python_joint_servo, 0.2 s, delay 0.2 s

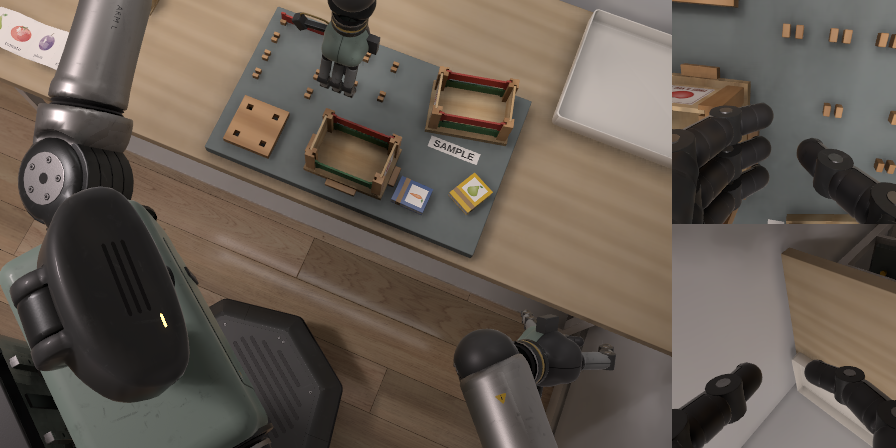R joints 127 45 -128 133 -74 -40 41, 574 -283 236, 76 -22 -62, -37 63 -68, 27, tips 0 -23 145, 23 102 129, 0 21 146, -23 102 129. L joints 117 47 -127 96 -72 22 -9, 528 324 133, -10 -6 -99, 80 59 -11, 16, tips 0 18 145, 23 -16 146, 0 -16 147, -23 -16 147. Torso joints 727. Base. Camera 204 -191 1235, 15 25 -96, 86 -52 0
right.servo_j([2.214, 0.784, -2.235, 2.326, -1.294, -0.699, 0.714])
right.gripper.move(0.027)
right.move_thumb(0.000, -0.023, 0.145)
right.move_index(0.023, 0.102, 0.129)
right.move_middle(0.000, 0.021, 0.146)
right.move_ring(-0.023, 0.102, 0.129)
left.servo_j([2.037, 0.816, -2.225, 1.668, -1.264, 0.392, -0.151])
left.gripper.move(0.016)
left.move_thumb(0.000, 0.018, 0.145)
left.move_index(0.023, -0.016, 0.146)
left.move_middle(0.000, -0.016, 0.147)
left.move_ring(-0.023, -0.016, 0.147)
torso.move(0.727)
base.move(0.000, 0.000, 0.000)

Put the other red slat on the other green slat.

left.servo_j([2.049, 0.879, -2.331, 1.465, -1.273, 0.431, -0.434])
left.move_middle(0.000, -0.017, 0.147)
